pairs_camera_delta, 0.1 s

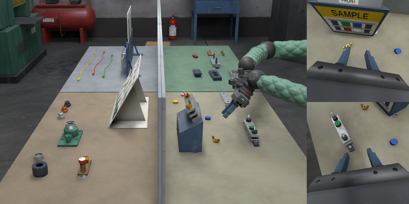R 447 -4 1994, -21 92 -32, -95 -11 29, 55. L 331 54 1806, -63 74 23, 7 -25 97, 44. Camera 1730, -1 -93 -38

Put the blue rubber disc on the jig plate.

R: position x=-5 y=-19 z=+51 rotation rx=+0.0 ry=-3.4 rz=-1.7 | L: position x=-13 y=-8 z=+54 rotation rx=+2.2 ry=+0.7 rz=+1.0
